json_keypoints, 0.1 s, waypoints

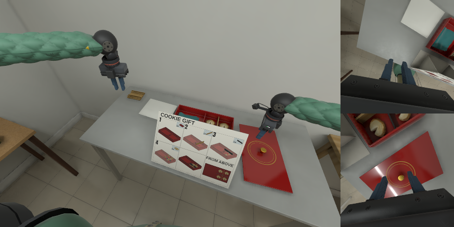R 653 -392 956, 0 0 -100, 90 -45 0, 55. L 675 344 1152, 0 -1 -100, 1 -100 1, 24. Base. Head 9 46. Camera 143 12 1565, 68 10 -72, 15 -99 0
{"right": {"points": [652.6, -392.6, 1075.9, 619.6, -375.8, 955.8, 686.4, -409.0, 956.0]}, "left": {"points": [675.2, 344.8, 1272.0, 675.6, 322.2, 1152.1, 675.3, 366.1, 1151.9]}, "base": [0.0, 0.0, 0.000], "head": [0.149, 0.798]}

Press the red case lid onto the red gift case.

{"right": {"points": [642.2, -419.3, 1070.9, 606.8, -407.1, 951.0, 677.3, -431.5, 950.9]}, "left": {"points": [675.1, 344.0, 1272.3, 675.3, 321.9, 1152.3, 675.0, 365.8, 1152.3]}, "base": [0.0, 0.1, 0.001], "head": [0.148, 0.798]}
